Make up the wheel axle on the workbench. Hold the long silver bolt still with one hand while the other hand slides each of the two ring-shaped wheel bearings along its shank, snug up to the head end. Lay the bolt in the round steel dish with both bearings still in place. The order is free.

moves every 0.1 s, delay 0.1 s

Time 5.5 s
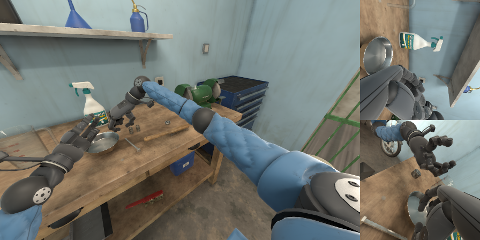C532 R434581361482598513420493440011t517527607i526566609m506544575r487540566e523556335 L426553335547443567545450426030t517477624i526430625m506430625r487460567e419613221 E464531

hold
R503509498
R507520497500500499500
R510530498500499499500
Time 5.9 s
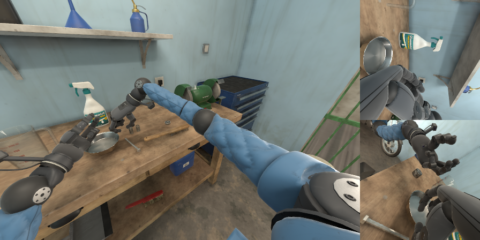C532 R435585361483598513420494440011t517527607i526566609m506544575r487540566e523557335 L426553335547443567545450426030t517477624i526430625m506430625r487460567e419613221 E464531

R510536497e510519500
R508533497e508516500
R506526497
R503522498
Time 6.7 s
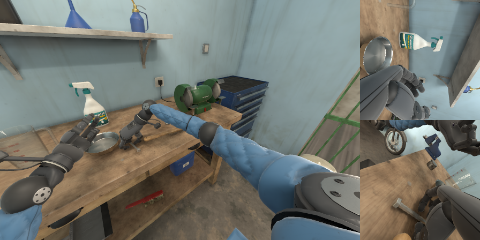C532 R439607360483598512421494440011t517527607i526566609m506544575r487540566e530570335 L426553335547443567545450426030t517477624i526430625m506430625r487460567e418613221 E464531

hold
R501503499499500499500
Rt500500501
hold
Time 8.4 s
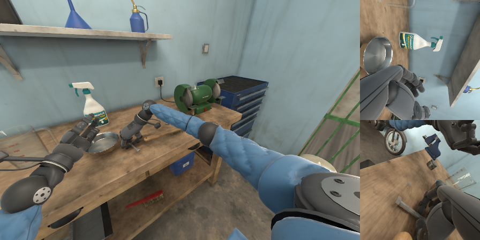C532 R439608361483598512421494440000t517534607i525557608m506544575r487540566e529570335 L425553335547443567545450426030t517477624i526430625m506430625r487460567e418613221 E464531

Ri500496499
Rm500500497r500500497
Rt501502500m500500497r500500497
hold
Rm500500497r500500497
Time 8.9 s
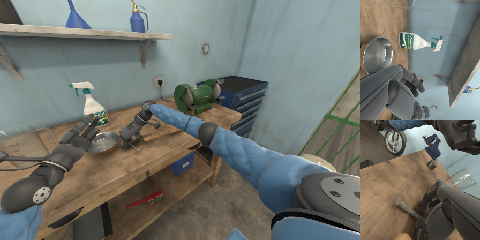C532 R439608361483598511421493440000t517534606i525555608m506544570r487540562e529570334 L425553335547443567545450426030t517477624i526430625m506430625r487460567e418613221 E464531

R502498499
R502493499m500500497r500501498
R501488499t500503499i500497499m500500497
R500483498t500502500i500498500m500500498r500502499
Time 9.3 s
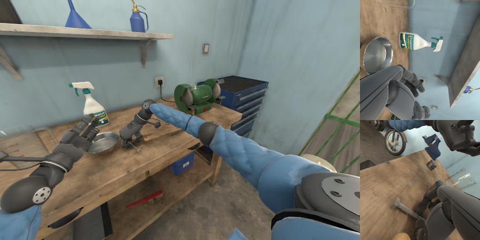C532 R439606360484598511420494440000t518534607i525554608m506544567r487541559e529569334 L425553335547443567545450426030t517477624i526430625m506430625r487460567e418613221 E464531

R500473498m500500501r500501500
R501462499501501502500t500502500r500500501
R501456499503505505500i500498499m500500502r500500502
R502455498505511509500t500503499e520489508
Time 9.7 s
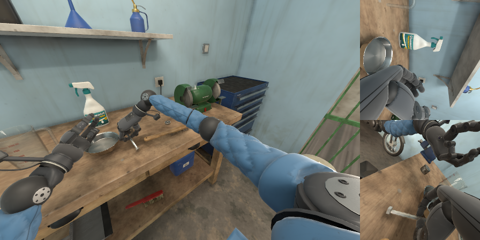C532 R439594360482597513420493441000t517534607i525554609m506544567r487541559e530565336 L426553335547443567545450426030t517477624i526430625m506430625r487460567e418613221 E464531

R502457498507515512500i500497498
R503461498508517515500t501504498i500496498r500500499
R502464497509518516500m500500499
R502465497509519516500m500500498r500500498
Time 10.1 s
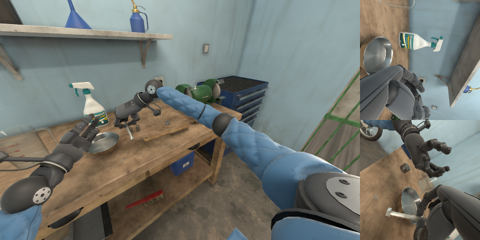C532 R439576361468590530410482460000t517535607i525554609m506544568r487542560e542563339 L425553335547443567545450426030t517477624i526430625m506430625r487460567e418613221 E464531

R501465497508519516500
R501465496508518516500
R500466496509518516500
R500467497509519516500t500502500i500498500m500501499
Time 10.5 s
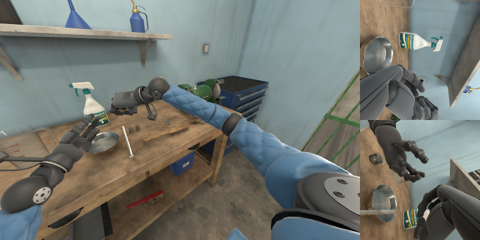C532 R439560361460576551409463482000t518538606i524551607m506544566r487542558e550563339 L425553335547443567545450426030t517477624i526430625m506430625r487460567e418613221 E464531

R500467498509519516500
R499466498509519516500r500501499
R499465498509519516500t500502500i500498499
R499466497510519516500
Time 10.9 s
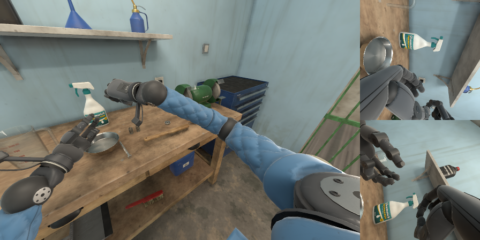C532 R439545361461558572418442502000t517538606i524550608m506545565r487542558e546567338 L425553335547443567545450426030t517477624i526430625m506430625r487460567e418613221 E464531

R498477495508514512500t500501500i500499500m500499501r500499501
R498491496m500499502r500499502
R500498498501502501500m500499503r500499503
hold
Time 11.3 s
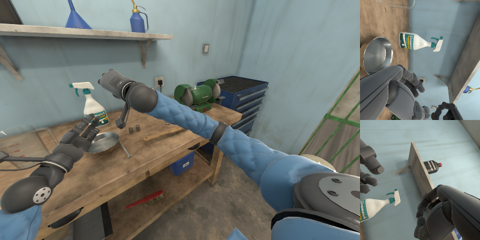C532 R439537360466546582428431509000t517538607i524550608m506544566r487542559e538570336 L425553335547443567545450426030t517477624i526430625m506430625r487460567e418613221 E464531

hold
R500506497498496497500m500500501
R500516496495492493500t500499500i500501500m500500501r500500501
R500526495493488488500t500494501i501508500m500500504r500499503
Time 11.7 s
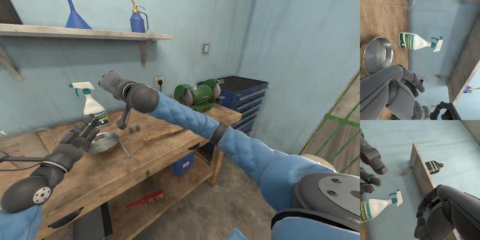C532 R439540360465549579426434508000t517538607i524550608m506544568r487541561e538571337 L425553335547443567545450426030t517477624i526430625m506430625r487460567e418613221 E464531

R499534494491484484500t500490501i501514500m500500506r500499505
R498539493489481482500t500490501i501513501r500499505
R498542492487479482500m500500503
R498543492487479481500
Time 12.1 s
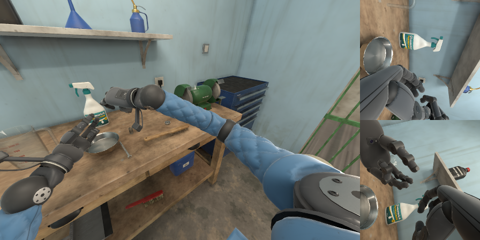C532 R438557357461569561411454495008t517529608i525564609m506544574r487540566e545569338 L425553335547443567545450426030t517477624i526430625m506430625r487460567e418613221 E464531

R497543493487479481500i500501500
R496543492487479481500
R496543492487480481500
R497540492489481483500
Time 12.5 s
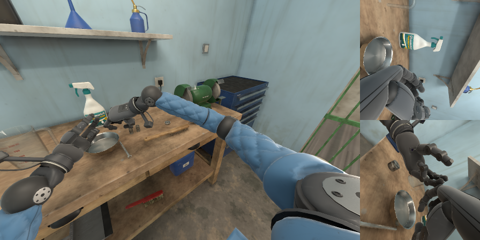C532 R436577353469589535406478472011t517527608i526565609m506544575r487540567e545566339 L425553335547443567545450426030t517477624i526430625m506430625r487460567e418613221 E464531

R497535492490483485500
R498526493492487488500
R498516495495492492500
R499507497498496496500
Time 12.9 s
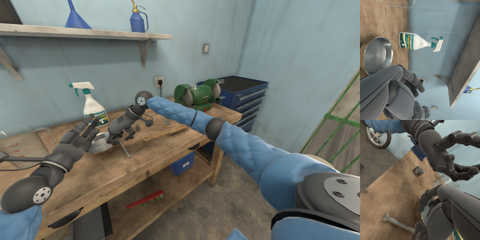C532 R436592350483597516412492453011t517527608i526565609m506544575r487540567e535566337 L425553335547443567545450426030t517477624i526430625m506430625r487460567e418613221 E464531

R500501498
R501499499
hold
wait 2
R503506497
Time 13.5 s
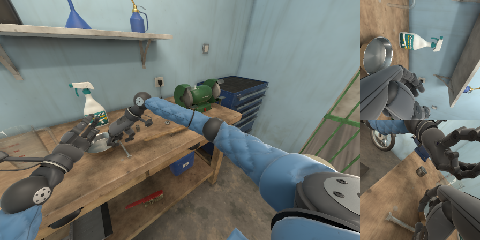C532 R435593350485598515413494452011t517527608i526565609m506544575r487540567e533566336 L425553335547443567545450426030t517477624i526430625m506430625r487460567e418613221 E464531

R506514494500499500500
R506519494
R504520495500499500500
R503519496
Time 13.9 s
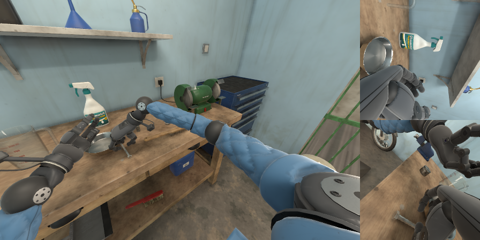C532 R437599348485598514413494451011t517527608i526565609m506544575r487540567e535570336 L425553335547443567545450426030t517477624i526430625m506430625r487460567e418613221 E464531

R502516498
R501511499
R500508499
R500503499
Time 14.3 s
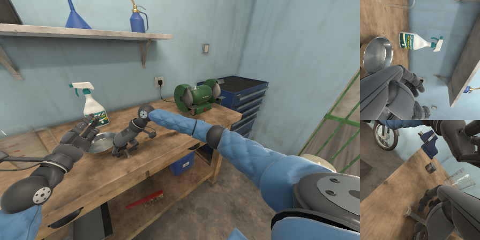C532 R438607347485598514413494451011t517527608i526565609m506544575r487540567e537574335 L425553335547443567545450426030t517477624i526430625m506430625r487460567e418613221 E464531

hold
hold
Rt500505500i499495500
hold
Ri499495500
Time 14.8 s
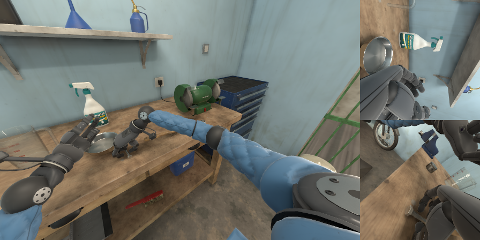C532 R438608348485598514413494450008t517529607i525563609m506544575r487540567e537574335 L425553335547443567545450426030t517477624i526430625m506430625r487460567e418613221 E464531

R501500499i499495500
Ri499495500
Rt500501500i499495500
Rt500503500i499495500
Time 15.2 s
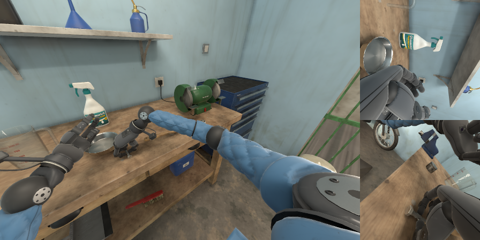C532 R438608348485598514413494450001t517532607i525557609m506544575r487540567e537574335 L425553335547443567545450426030t517477624i526430625m506430625r487460567e418613221 E464531

Rt500504500i500501500
Rt501501499i500499499
Rt501502498i500498498m500500497r500500497
R501499499t501501499i500496498
R502497499t501503500m500500497r500500497
R506496500m500500497r500500497e504496502
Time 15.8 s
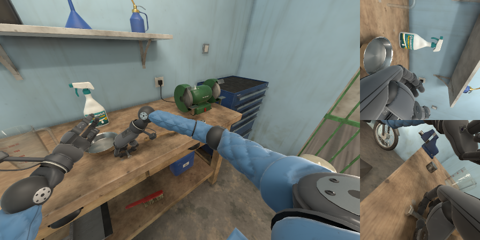C532 R438608348485598514413494450000t517533607i525555608m506544572r487540564e537574335 L425553335547443567545450426030t517477624i526430625m506430625r487460567e418613221 E464531

R511496501i500497499m500500497r500500497
R514497502i500497500m500500497r500500497
R514498502t500502499i500498500m500500497r500501498
R511499501m500500499
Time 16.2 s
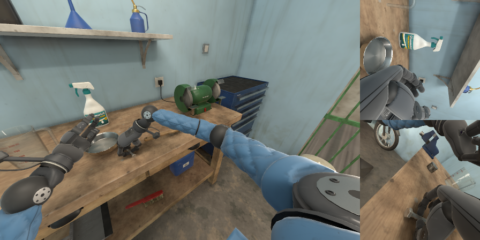C532 R442607348485598514413494451000t517534608i525554608m506544569r487540561e541573336 L425553335547443567545450426030t517477624i526430625m506430625r487460567e418613221 E464531

Rr500501500
hold
hold
hold
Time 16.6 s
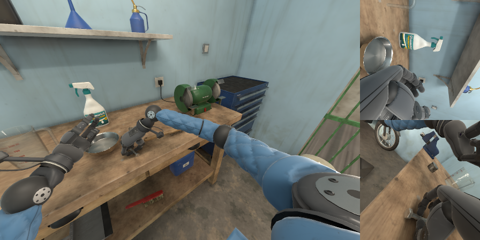C532 R445607349485598514413494450000t517534607i525554609m506544568r487541560e544574336 L425553335547443567545450426030t517477624i526430625m506430625r487460567e418613221 E464531

Rt501501499i500499499r500500501
Rt500501500i500499500r500500501
Rt500499500i500501500r500500499
Ri500501500r500500499
Rt500498500i500502500
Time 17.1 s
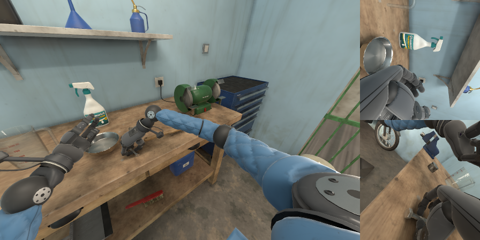C532 R445607349485598514413494450000t516534607i525555609m506544568r487541561e543574336 L425553335547443567545450426030t517477624i526430625m506430625r487460567e418613221 E464531

Rt500497500i500503500
Rt501494500i501508500m500500501r500500501
Rt501494501i501509500m500500504r500499504
Rt501497500m500500505r500499505
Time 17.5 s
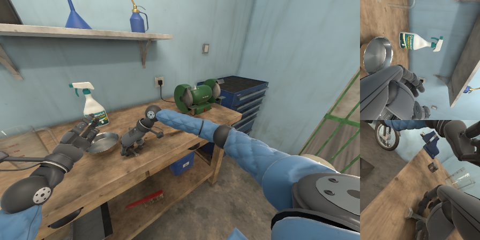C532 R445607349485598514413494450004t517530607i525559609m506544568r487541560e543574336 L425553335547443567545450426030t517477624i526430625m506430625r487460567e418613221 E464531

Rt500499500m500500505r500499505
R500498499500499500500
R495496503500496500500m500500502
R490495507500493500500r500500501
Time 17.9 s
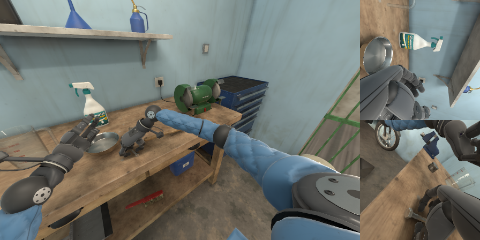C532 R445607349485598514414494450011t517527608i526566609m506543574r487540566e543574336 L425553335547443567545450426030t517477624i526430625m506430625r487460567e418613221 E464531

R488496509500491500500
R489498508500491500500
R492501505500494500500
R495503502
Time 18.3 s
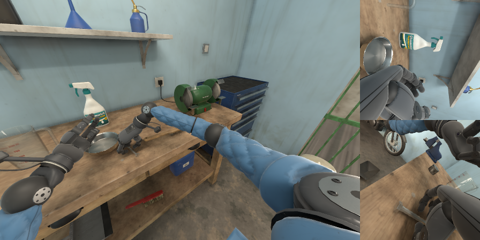C532 R440607353483598512421494440011t517527608i526566609m506543575r487540567e534572335 L425553335547443567545450426030t517477624i526430625m506430625r487460567e418613221 E464531

R499502501501499500500
hold
R501500499
hold
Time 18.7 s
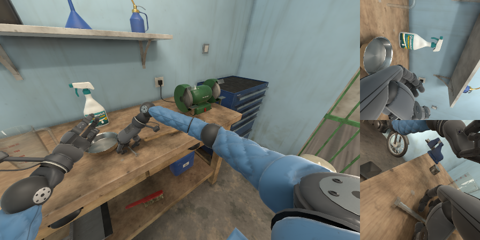C532 R438608354483598512422494437011t517527607i526566609m506543575r487540567e532571335 L425553335547443567545450426030t517477624i526430625m506430625r487460567e418613221 E464531

Rt500502500i500497500
Rt500504500i499495500
hold
Ri499495500
Rt500502500i499495500
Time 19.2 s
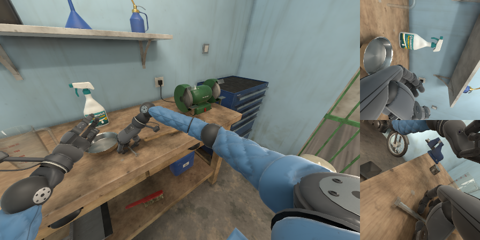C532 R438608354483598512422494437005t517530607i525561609m506543575r487540567e532571335 L425553335547443567545450426030t517477624i526430625m506430625r487460567e418613221 E464531

hold
Rt500502500i499496500
Rt500503501i499496501
R500499499i499496501
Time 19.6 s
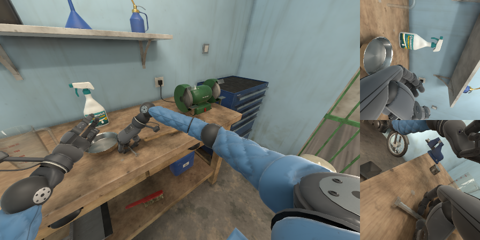C532 R438608354483598512422494437001t517532607i525556608m506543575r487540567e532571335 L425553335547443567545450426030t517477624i526430625m506430625r487460567e418613221 E464531

Rt500499500i500500499
Rt501502498i500499498m500500499r500500499
Rt501503498i500498498m500500497r500500497
Ri500496499
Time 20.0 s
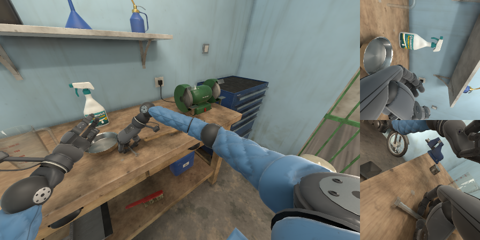C532 R438608354483598512422494438000t517533607i525555608m506544574r487540566e532571335 L425553335547443567545450426030t517477624i526430625m506430625r487460567e418613221 E464531

Rm500500497r500500497
Rm500500497r500500497
Rt501504499m500500497r500500497
Rm500500497r500500497
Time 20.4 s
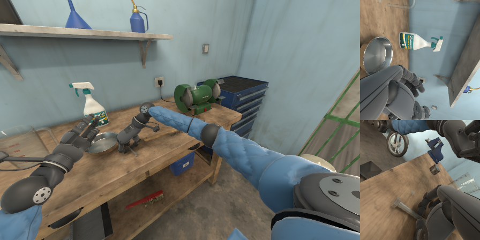C532 R438608354483598512422494438000t517533607i525554608m506544570r487540562e532571335 L425553335547443567545450426030t517477624i526430625m506430625r487460567e418613221 E464531

hold
R501496499m500500497r500501498
R501492499
R501489499
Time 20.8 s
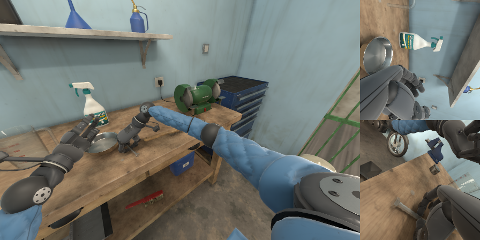C532 R439607354483598512422494438000t517534607i525554609m506544567r487541559e532571335 L425553335547443567545450426030t517477624i526430625m506430625r487460567e418613221 E464531

R502488499t500503499i500496498m500501499r500501499
R505486499t500502500i500497499m500501500
R508484499m500500501r500500501
R507481499m500500502
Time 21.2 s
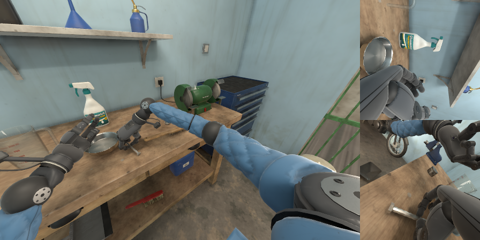C532 R440602354483598512422494438000t517534607i525553609m506544566r487542558e533570335 L425553335547443567545450426030t517477624i526430625m506430625r487460567e418613221 E464531

R505479500t500503499i500496498
R502479499t500504499
R501481499i500495497m500500499r500501499
R500488498t501505498
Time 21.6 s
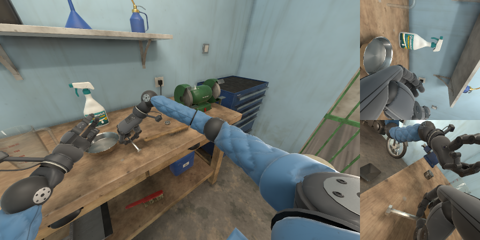C532 R442594354483598512422494438000t517534608i524553609m506544567r487541560e534566337 L425553335547443567545450426030t517477624i526430625m506430625r487460567e418613221 E464531

Rm500500498
Rr500500499
R501498499
R501497499500501501500
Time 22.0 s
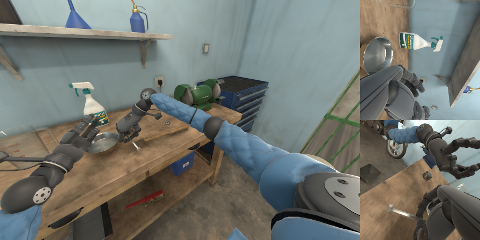C532 R442592354483598512422494438000t517535608i524553609m506544565r487542558e534565337 L425553335547443567545450426030t517477624i526430625m506430625r487460567e418613221 E464531

R501489500500504505500
R501480501501507510500e516500503
R501471502501510515500e524501504
R502465502501513518500
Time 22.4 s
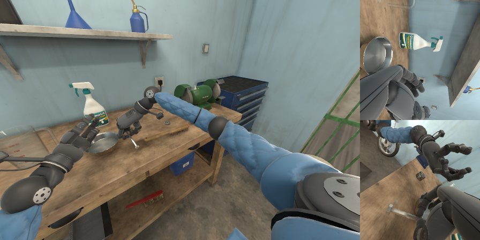C532 R441587355473595514419486444000t517535608i524553609m506544565r487542558e538566338 L425553335547443567545450426030t517477624i526430625m506430625r487460567e418613221 E464531

R502462502501514519500
R501461502502514519500
R500462502502514519500
R500463502501513520500
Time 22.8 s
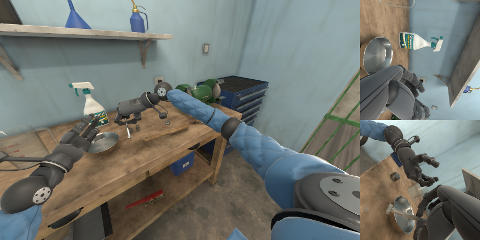C532 R441570357452584525416463461000t517535608i524553609m506544565r487542558e550567339 L425553335547443567545450426030t517477624i526430625m506430625r487460567e418613221 E464531

R500463502501513520500
R500463501502514519500
R499462500502514519500
R499463500502514520500
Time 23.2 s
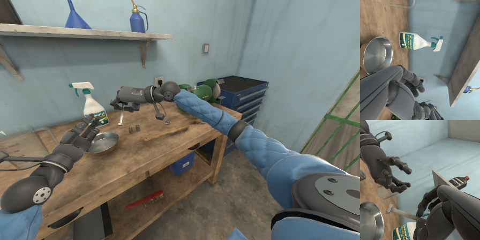C532 R440553359436566538424439477000t517535608i524553609m506544565r487542558e557570338 L425553335547443567545450426030t517477624i526430625m506430625r487460567e418613221 E464531

R499463501502514520500
R498465500502513519500
R494473495502512516500
R491484490501510513500
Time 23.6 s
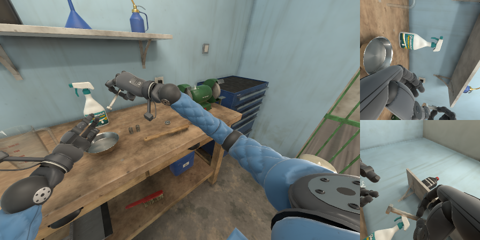C532 R439537360428545553441420489000t517535608i524553609m506544565r487542558e552579335 L425553335547443567545450426030t517477624i526430625m506430625r487460567e418613221 E464531

R491497487501506508500
R492505487
R495504492
R498501496
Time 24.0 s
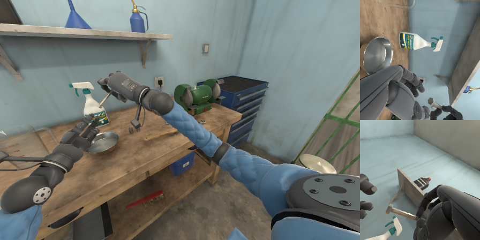C532 R436537355428538559449414492000t517535608i524553609m506544565r487542558e541589329 L425553335547443567545450426030t517477624i526430625m506430625r487460567e418613221 E464531

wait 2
R501498498
hold
E509491
E532467
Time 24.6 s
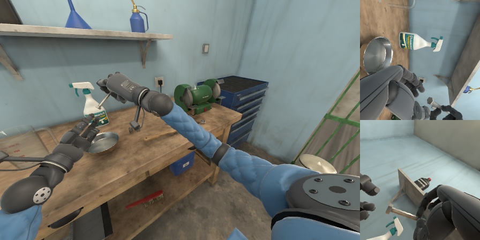C532 R436537355428538559449414492000t517535608i524553609m506544565r487542558e541590328 L425553335547443567545450426030t517477624i526430625m506430625r487460567e418613221 E464531

E563436
E586413
E590409
E571428
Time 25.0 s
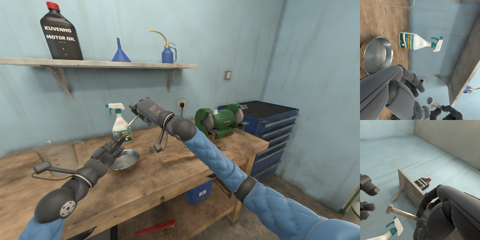C519 R465542366443538573448414504000t517535608i524553609m506544565r487542558e562595317 L451559348560443556528450418030t517477624i526430625m506430625r487460567e419618238 E476518

hold
hold
hold
hold
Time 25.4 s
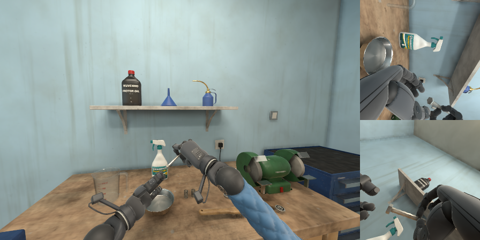C505 R499548371462538584451414516000t517535608i524553609m506544565r487542558e582601300 L481565357572443540508450414030t517477624i526430625m506430625r487460567e425624258 E490504

hold
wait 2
L503493504t500498500i500501500m500502500
L506489508
L508488508
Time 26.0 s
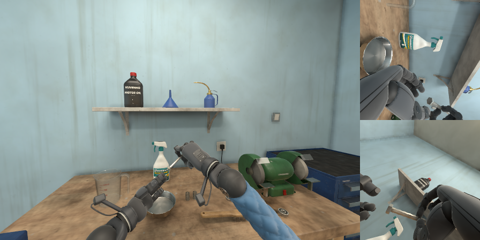C505 R500548371462538585451414516000t517535608i524553609m506544565r487542558e583601300 L483564358572443539507450414030t517476624i526430625m506430625r487460567e426624260 E490504

L508490506500500499500
L507491504
L507492503
L504494501
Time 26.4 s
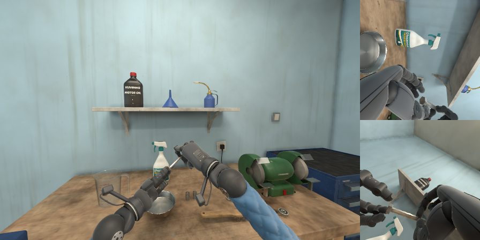C505 R500548371462538585451414516000t517535608i524553609m506544565r487542558e583601300 L486560362571442539507450414027t517475624i526431625m506432625r487460567e430621264 E490504

L501497500
hold
Lt500497500i500504500m500503500
Lt500494500i499506500m500505500
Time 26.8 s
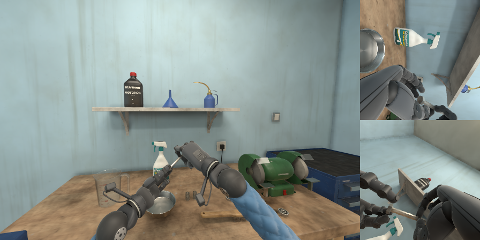C505 R500548371462538585451414516000t517535608i524553609m506544565r487542558e583601300 L487559362571442539507450414027t517475624i526431625m506432625r487460567e431621265 E490504

Lm500505500
Lt500495500i499506500m500505500
Lt500495500i499506500m500505500
Lt500495500i499506500m500505500
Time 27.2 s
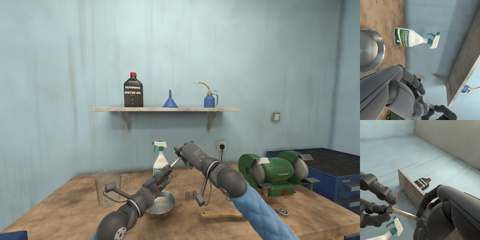C505 R500548371462538585451414516000t517535608i524553609m506544565r487542558e583601300 L487559362571442539507450414016t517469624i525437625m506437625r487460567e431621265 E490504

Lt500498499i500502499m500501499
Rt500504498 Lt501485495i499507497m500506497r500500498
Lt503473489i499512495m500511494r500500497
Lt503472488i499514495m500512494
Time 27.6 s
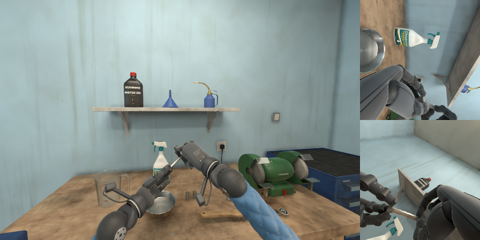C505 R500548371462538585451414516000t517535608i524553609m506544565r487542558e583601300 L487559362571442539507450414011t517468624i525440625m506439624r487460567e431621265 E490504

Lt503473488i499515494m500514493r500500497
Lr500500497
Li499513495m500515493r500500497
Rt500503499i500497498 Lt503478491i499511496m500514494r500500497
